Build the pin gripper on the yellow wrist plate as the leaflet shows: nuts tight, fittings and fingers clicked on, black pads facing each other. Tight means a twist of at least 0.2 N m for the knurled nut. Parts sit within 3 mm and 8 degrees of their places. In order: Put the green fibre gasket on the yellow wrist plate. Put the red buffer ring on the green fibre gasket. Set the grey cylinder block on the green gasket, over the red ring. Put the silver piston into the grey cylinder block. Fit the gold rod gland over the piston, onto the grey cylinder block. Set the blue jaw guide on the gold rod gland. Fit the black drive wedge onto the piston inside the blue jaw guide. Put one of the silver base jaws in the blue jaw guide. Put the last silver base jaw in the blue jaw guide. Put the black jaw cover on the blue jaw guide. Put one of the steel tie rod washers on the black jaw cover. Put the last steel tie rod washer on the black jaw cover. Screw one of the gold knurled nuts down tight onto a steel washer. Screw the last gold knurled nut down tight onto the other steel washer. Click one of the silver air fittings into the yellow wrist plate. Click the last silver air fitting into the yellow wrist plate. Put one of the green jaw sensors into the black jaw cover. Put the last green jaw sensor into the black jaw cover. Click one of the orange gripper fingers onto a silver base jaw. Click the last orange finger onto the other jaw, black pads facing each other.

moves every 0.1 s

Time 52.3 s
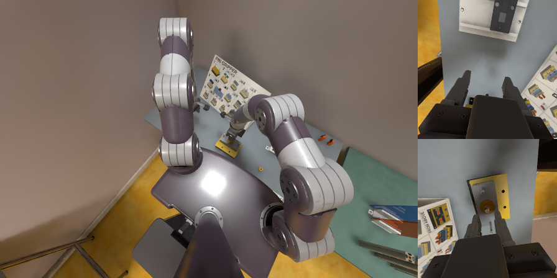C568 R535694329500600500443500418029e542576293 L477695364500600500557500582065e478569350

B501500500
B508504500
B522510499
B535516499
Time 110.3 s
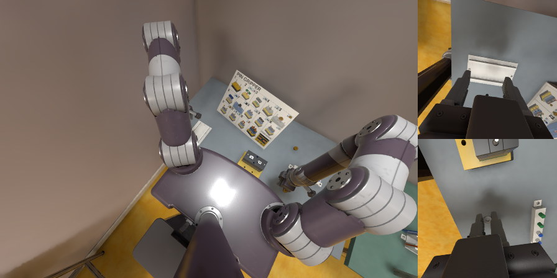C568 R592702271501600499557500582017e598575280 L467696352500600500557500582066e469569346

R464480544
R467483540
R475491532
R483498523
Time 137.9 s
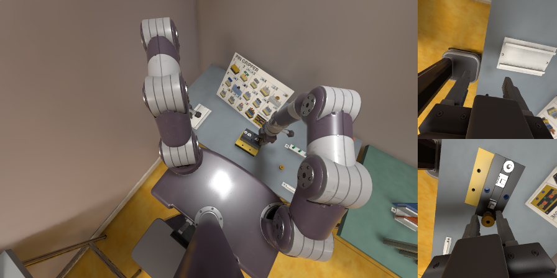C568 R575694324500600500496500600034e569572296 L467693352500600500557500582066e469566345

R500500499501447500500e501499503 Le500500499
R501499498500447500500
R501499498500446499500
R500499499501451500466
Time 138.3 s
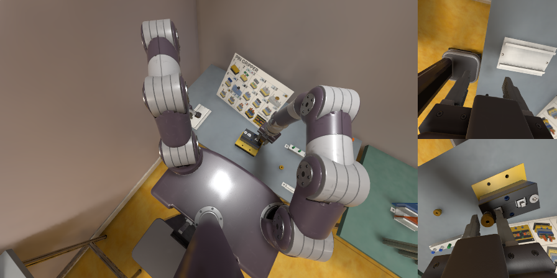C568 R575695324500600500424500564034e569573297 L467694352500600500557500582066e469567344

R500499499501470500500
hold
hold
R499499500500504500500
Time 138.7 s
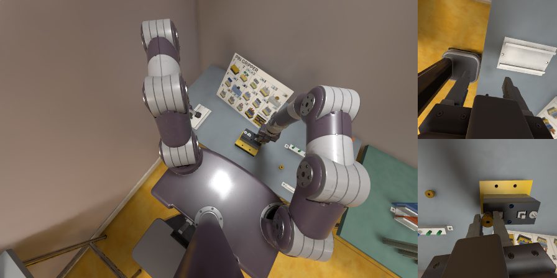C568 R575695324500600500409500542024e569573297 L467694352500600500557500582066e469567345

R499499500500523500500
R500499500501544500500
R500499500501553500500
R500499500500554500500
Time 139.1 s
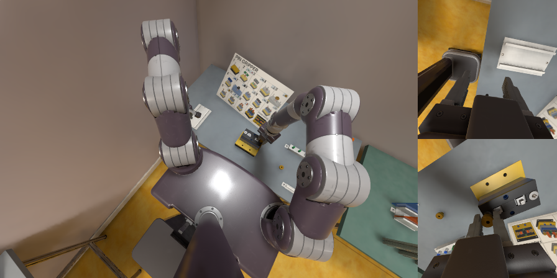C568 R575695324500600500445500583024e569573296 L467694352500600500557500582066e469567345

R500500500500554501500
R500500499500554500500
R500500499500554500500
R500500498500553501500
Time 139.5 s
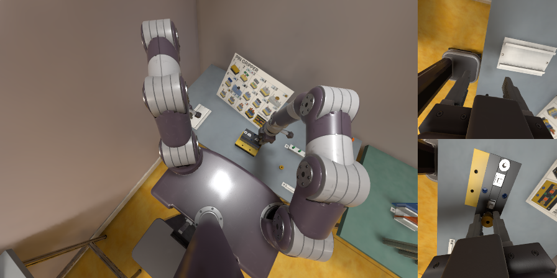C568 R575695324500600500524500597024e569573297 L467694352500600500557500582066e469567344

R500500498500553500500
R500500498500554500500
R500500497500553501500
R500500497500553501500
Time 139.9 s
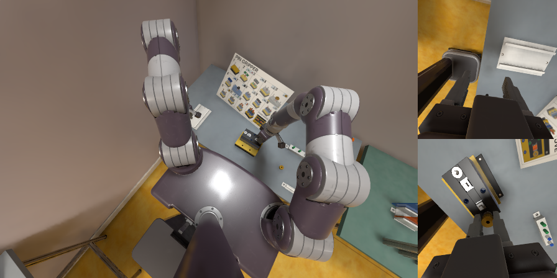C568 R575695324500600500588500548024e569573296 L467694352500600500557500582066e469567344

R499500497500554501500
R499500497500554501500
R499500497500553501500
R498500497500553501500
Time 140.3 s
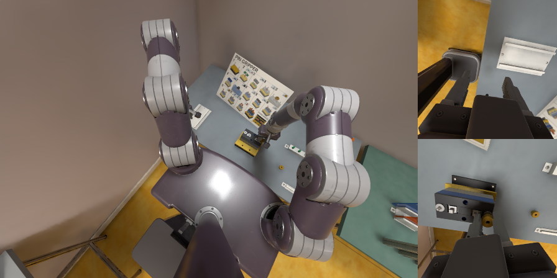C568 R575695324500600500595500468024e569573296 L467694352500600500557500582066e468567344

R498500497500554501500
R498500497500554501500
R497500497500554501500
R497500497500553501500
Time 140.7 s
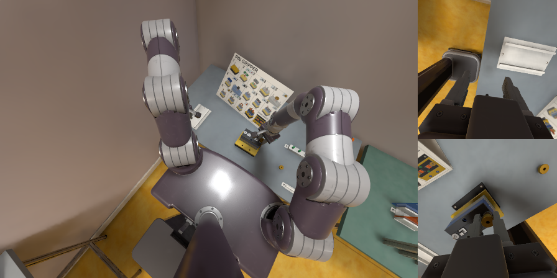C568 R575695324501600500540500408024e568573296 L467694352500600500557500583066e468567344

R497500498501553501500
R497500498501554501500
R497500499501553501500
R497500499501553501500
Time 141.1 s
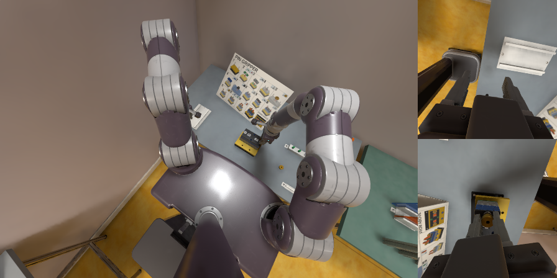C568 R575695324500600500460500409024e569573297 L467694352500600500557500582066e468567345

R497500499501553501500
R497500500501553501500
R497500500501553501500
R498500500501550501500
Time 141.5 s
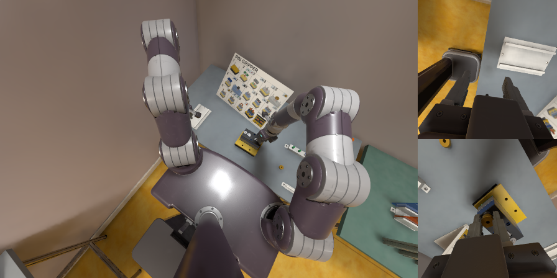C568 R575695324500600500405500467024e569573297 L467694352500600500557500582066e468567345

R498500500501531500500
R498500500501510500500
hold
hold
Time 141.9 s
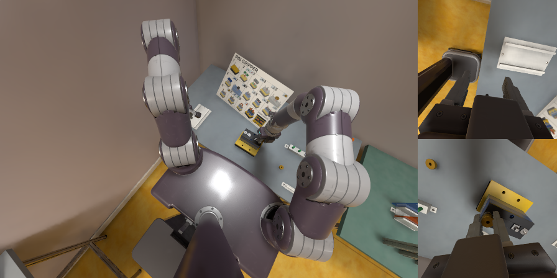C568 R575695324500600500400500495024e569573297 L467694352500600500557500582066e468567345

R498500500501500500510
hold
hold
R501499499500499501500
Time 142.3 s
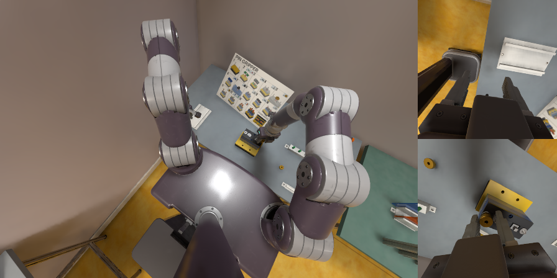C568 R575695324500600500400500495034e569573296 L467694352500600500557500582066e469567344

R501499499500487501500
R501499499500466500500
R500499498500451499500
R500499499501447500500
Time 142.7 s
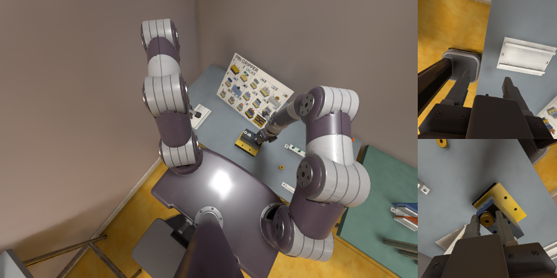C568 R575695324500600500413500451034e569573297 L467694352500600500557500582066e469567344

R500499499501447500500
R501499499500446500500
R500499498500446500500
R500500498500447500500
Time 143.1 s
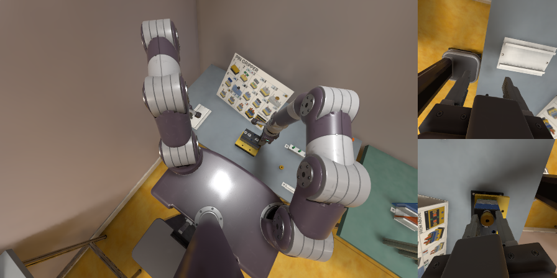C568 R575695324500600500477500403034e569573296 L467694352500600500557500582066e469567344

R500500499500447500500
R500499499500446500500
R501499499501447500500
R501499498501447500500
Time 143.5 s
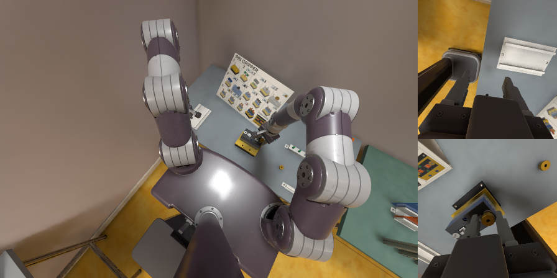C568 R575695324499600500556501417034e569573296 L467694352500600500557500582066e469567344

R500499498500447499500
R500499499500447499500
R500500499500446500500
R500500498500446500500
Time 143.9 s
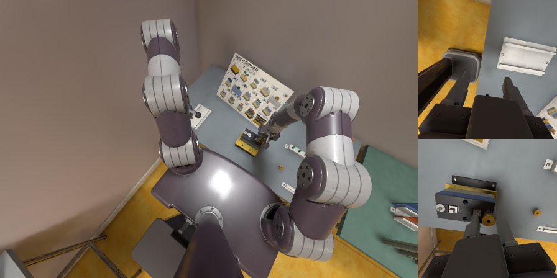C568 R575695324500600500599500485034e569573296 L467694352500600500557500582066e469567344

R501499498500447500500
R501499499500447500500
R500499499501446499500
R500499498501446499500
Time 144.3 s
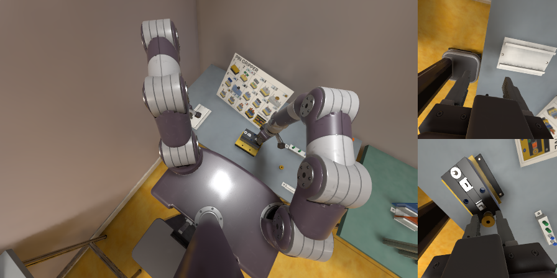C568 R575695324500600500578500563034e569573296 L467694352500600500557500582066e469567344

R500499498500447500500
R500499499500447500500
R501499499500447500500
R501499499500447499500
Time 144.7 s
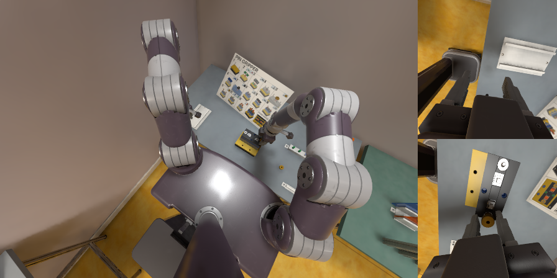C568 R575695324499600500507500600034e569573296 L467694352500600500557500582066e469567344

R500500498501446500500
R500499498501446500500
R500499499501447500500
R500499499500447500500
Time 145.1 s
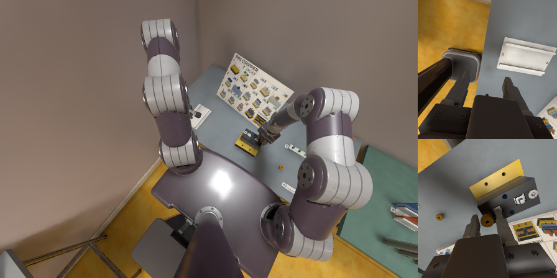C568 R575695324499600500431499572034e569573296 L467694352500600500557500582066e469567344

R500499498500459499466
R500500498500481500500
hold
hold
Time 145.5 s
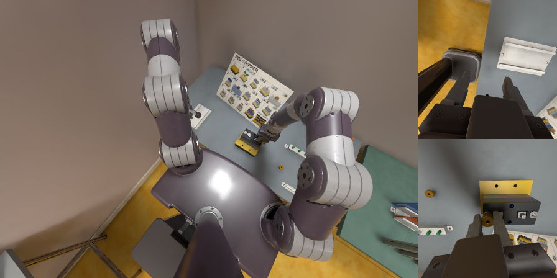C568 R575695324500600500409500542024e569573296 L467694352500600500557500582066e469567345

R499500500501513500500
R499500500501535500500
R499500500500550501500
R499500499500554501500
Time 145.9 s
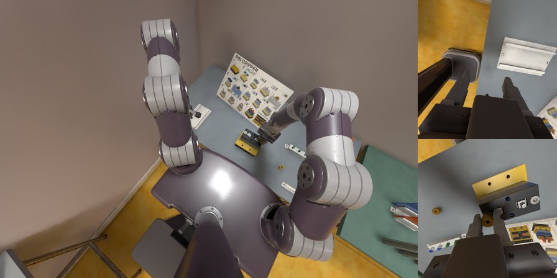C568 R575695324500600500436500577024e569573296 L467694352500600500557500582066e469567345

R500500499500554501500
R500500499500554501500
R500500499500555500500
R500500499500554500500
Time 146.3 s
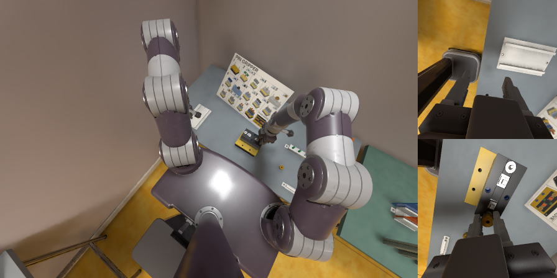C568 R575695324500600500514500599024e569573296 L467694352500600500557500582066e469567344

R500500498500554500500
R500500498500553500500
R499500498500554500500
R499500498500554501500
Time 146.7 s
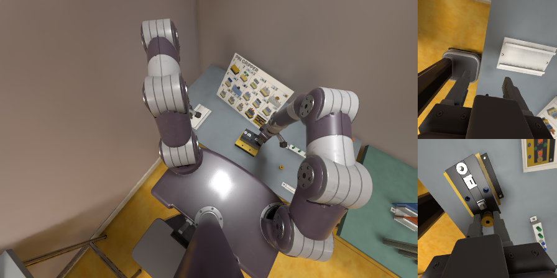C568 R575695324500600500582500557024e569573296 L467694352500600500557500582066e469567344

R499500498500553501500
R499500497500553500500
R499500497500554500500
R499500497500553501500
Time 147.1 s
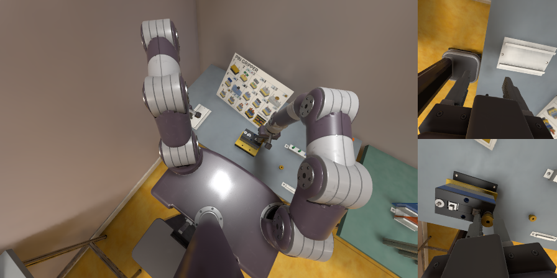C568 R575695324500600500597500477024e569573296 L467694352500600500557500582066e468567344

R498500497500553501500
R498500497500553501500
R498500498500553501500
R498500498500553501500
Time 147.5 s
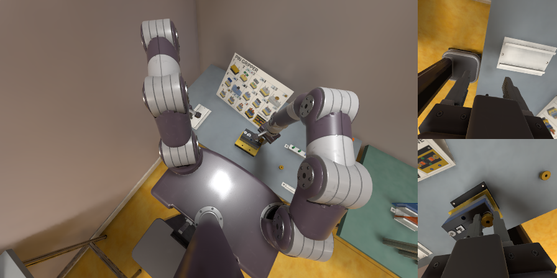C568 R575695324500600500549500413024e568573296 L467694352500600500557500582066e468567344

R498500498500554501500
R498500498500553501500
R497500498500553501500
R497500499501553501500
